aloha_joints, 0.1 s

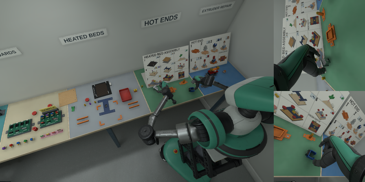R joints 41 26 -50 124 10 -110 68, 438 -71 82, 1 0 -100, 96 -27 1, 36, tips 15 12 125, 15 81 126, 7 44 75, -10 40 66, -22 39 60. L joints 38 65 -50 124 26 -50 -4, 513 216 64, 54 36 -76, -57 82 -1, 30, tips 15 -16 124, 15 -78 126, 6 -43 74, -10 -41 66, -22 -39 60. Torso joints 276. Base. Camera -86 590 1061, 54 -15 -83, -31 -95 -3
[0.658, 1.128, -0.867, 2.164, 0.462, -0.875, -0.064, 0.31, 0.015, -0.016, 0.124, 0.015, -0.078, 0.126, 0.006, -0.043, 0.074, -0.010, -0.041, 0.066, -0.022, -0.039, 0.060, 0.707, 0.447, -0.881, 2.168, 0.175, -1.927, 1.191, 0.37, 0.015, 0.012, 0.125, 0.015, 0.081, 0.126, 0.007, 0.044, 0.075, -0.010, 0.040, 0.066, -0.022, 0.039, 0.060, 0.276, 0.000, 0.000, 0.000]

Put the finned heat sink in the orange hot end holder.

[0.637, 1.090, -0.888, 2.157, 0.334, -0.879, -0.062, 0.31, 0.015, -0.016, 0.124, 0.015, -0.077, 0.126, 0.006, -0.043, 0.074, -0.010, -0.040, 0.066, -0.021, -0.039, 0.059, 0.708, 0.446, -0.882, 2.167, 0.175, -1.929, 1.189, 0.37, 0.015, 0.012, 0.125, 0.015, 0.082, 0.126, 0.007, 0.044, 0.075, -0.010, 0.040, 0.066, -0.021, 0.039, 0.060, 0.276, 0.000, 0.000, 0.000]
